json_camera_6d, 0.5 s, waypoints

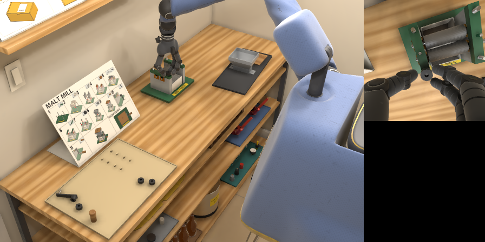R -69 -244 2137, -2 78 62, 80 -36 48, 27, tips 0 -25 176, 15 24 178, -15 24 178. Base. Camera 1297, 1 -78 -63
{"arm": {"position": [-0.069, -0.244, 2.137], "rotation": [-0.596, -0.508, 0.622, 0.802, -0.360, 0.476], "gripper": 0.027, "thumb": [0.000, -0.025, 0.176], "index": [0.015, 0.024, 0.178], "middle": [-0.015, 0.024, 0.178]}, "base": [0.000, 0.000, 0.000]}

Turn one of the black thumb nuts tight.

{"arm": {"position": [-0.067, -0.243, 2.136], "rotation": [-0.965, -0.174, 0.198, 0.263, -0.596, 0.759], "gripper": 0.027, "thumb": [0.000, -0.025, 0.176], "index": [0.015, 0.025, 0.178], "middle": [-0.015, 0.024, 0.178]}, "base": [0.000, 0.000, 0.000]}
